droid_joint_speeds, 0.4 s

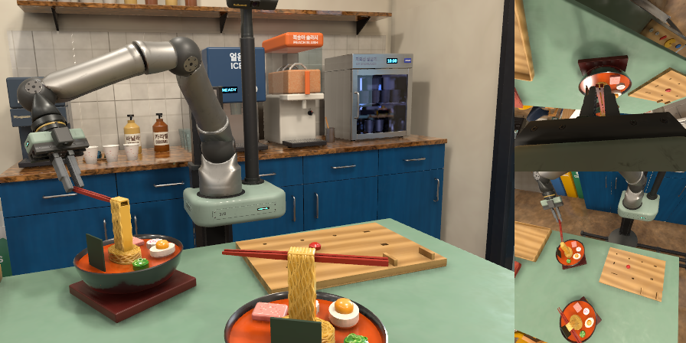R joints 26 40 -48 83 63 83 -115, 467 -418 1048, 48 28 -83, -49 87 0, 12. Torso joints 499. Base. Camera 1393 -330 1224, -93 32 -19, 33 94 -3

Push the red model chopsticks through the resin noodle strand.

[-0.09, 0.01, 0.05, -0.03, 0.02, -0.06, 0.11, 0.91, 0.000, 0.000, 0.000, 0.000]
